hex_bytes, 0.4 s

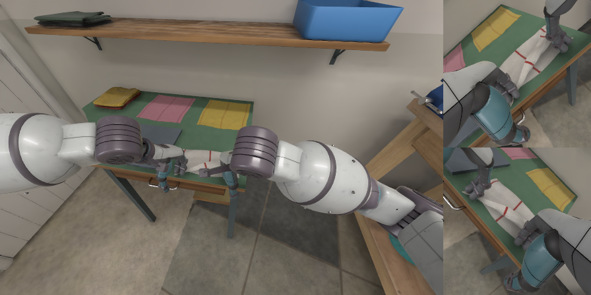R 28 465 280, 3 99 -16, -16 16 98, 65, tips 21 16 153, 30 101 155, 6 101 155. L -165 468 305, -6 99 -15, -35 -17 -92, 64, tips 21 -16 153, 30 -100 154, 5 -100 154. Base. Head 2 46. Camera 1239, 0 72 70, 100 0 0

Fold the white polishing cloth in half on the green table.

7E68266C58008008008BA80C8618008007C68008007D48017EB7DC6B58008008007E87FE7E380080181C8007FF81A800800800800800800
